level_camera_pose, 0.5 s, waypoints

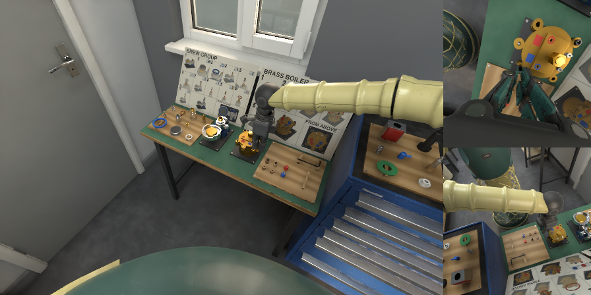R 151 628 584, 0 100 0, 43 0 90, 9. Camera 1473, 0 74 67, 100 0 0
R538657396500600500543500590009

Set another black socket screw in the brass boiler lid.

R537658396500600500551500586000
